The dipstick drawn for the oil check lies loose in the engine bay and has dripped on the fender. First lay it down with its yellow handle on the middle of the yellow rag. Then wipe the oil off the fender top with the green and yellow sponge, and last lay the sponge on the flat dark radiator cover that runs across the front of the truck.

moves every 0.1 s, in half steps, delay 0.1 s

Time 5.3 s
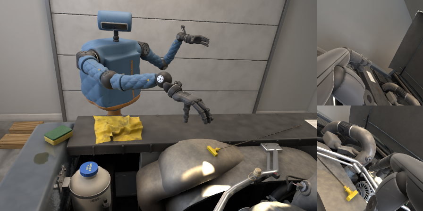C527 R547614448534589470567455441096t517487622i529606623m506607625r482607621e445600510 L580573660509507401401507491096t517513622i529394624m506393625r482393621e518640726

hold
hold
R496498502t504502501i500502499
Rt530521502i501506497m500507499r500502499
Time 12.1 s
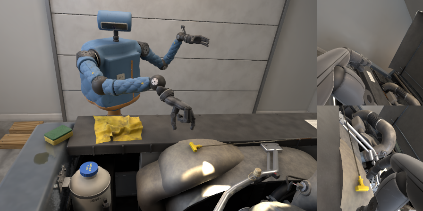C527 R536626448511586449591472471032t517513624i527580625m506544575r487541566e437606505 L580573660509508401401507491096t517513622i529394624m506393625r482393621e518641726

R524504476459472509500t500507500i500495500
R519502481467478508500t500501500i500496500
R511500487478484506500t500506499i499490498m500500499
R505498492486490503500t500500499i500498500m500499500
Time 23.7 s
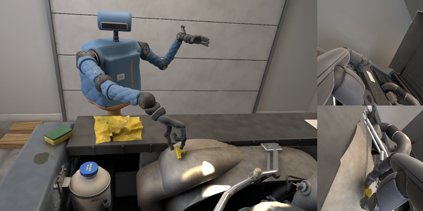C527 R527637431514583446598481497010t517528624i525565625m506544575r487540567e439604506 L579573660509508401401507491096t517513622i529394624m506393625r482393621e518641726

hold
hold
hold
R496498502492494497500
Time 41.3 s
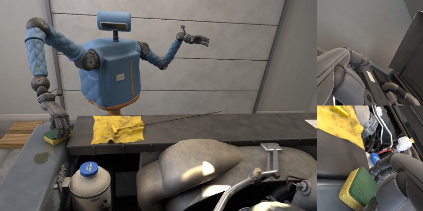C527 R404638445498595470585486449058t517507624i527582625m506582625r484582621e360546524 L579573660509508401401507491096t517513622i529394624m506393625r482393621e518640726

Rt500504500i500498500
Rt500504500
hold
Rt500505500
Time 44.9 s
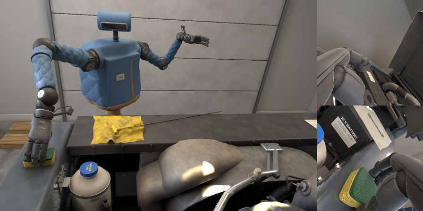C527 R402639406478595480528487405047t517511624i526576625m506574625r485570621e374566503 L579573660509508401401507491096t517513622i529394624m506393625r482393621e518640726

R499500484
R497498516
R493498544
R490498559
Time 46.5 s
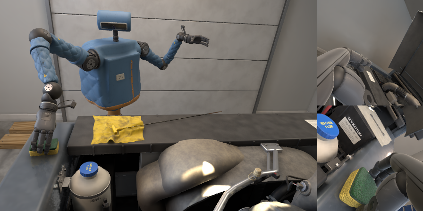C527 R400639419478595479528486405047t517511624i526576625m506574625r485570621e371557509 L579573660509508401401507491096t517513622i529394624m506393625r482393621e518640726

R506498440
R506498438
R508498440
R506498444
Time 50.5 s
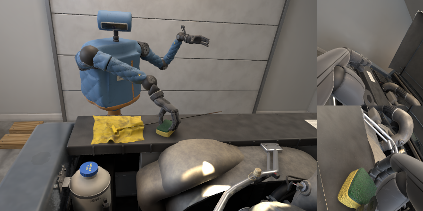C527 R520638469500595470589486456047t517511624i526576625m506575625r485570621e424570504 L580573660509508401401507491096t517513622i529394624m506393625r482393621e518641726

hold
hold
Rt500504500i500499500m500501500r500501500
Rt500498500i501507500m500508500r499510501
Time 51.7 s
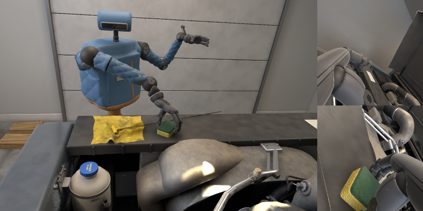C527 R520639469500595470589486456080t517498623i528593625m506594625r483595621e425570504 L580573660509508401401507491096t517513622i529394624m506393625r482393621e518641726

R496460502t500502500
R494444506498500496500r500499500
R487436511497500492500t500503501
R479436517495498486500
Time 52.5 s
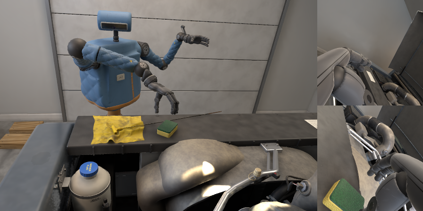C527 R515617474514593465586471457077t517500624i528593625m506594625r483593621e410562503 L579573660509507401401507491096t517513622i529394624m506393625r482393621e518641726

R487476511497500492500
hold
hold
R496498502
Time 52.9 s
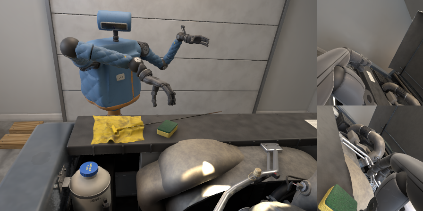C527 R512611477521590462583463459077t517500623i528593625m506594625r483593621e404562502 L579573660509508401401507491096t517513622i529394624m506393625r482393621e518640726

R496498502
R496498500500500498500
hold
hold
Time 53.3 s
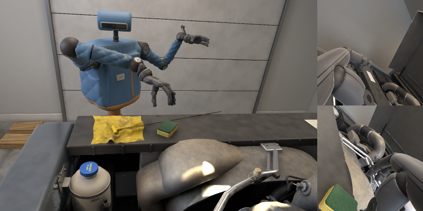C527 R512612477522590462583463459077t517500623i528593625m506594625r483593621e404562502 L579573660509508401401507491096t517513622i529394624m506393625r482393621e518640726

hold
hold
hold
hold
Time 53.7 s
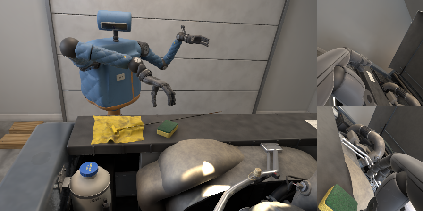C527 R512612477522590462583463459077t517500623i528593625m506594625r483593621e404562502 L579573660509508401401507491096t517513622i529394624m506393625r482393621e518640726

hold
hold
hold
hold
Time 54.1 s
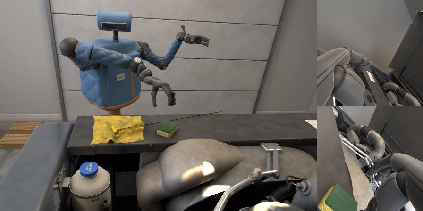C527 R512612477522590462583463459077t517500623i528593625m506594625r483593621e404562502 L579573660509508401401507491096t517513622i529394624m506393625r482393621e518640726

hold
hold
hold
hold
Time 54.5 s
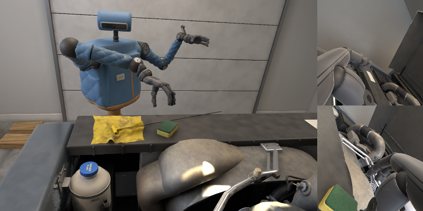C527 R512612477522590462583463459077t517500623i528593625m506594625r483593621e404562502 L579573660509508401401507491096t517513622i529394624m506393625r482393621e518640726

done
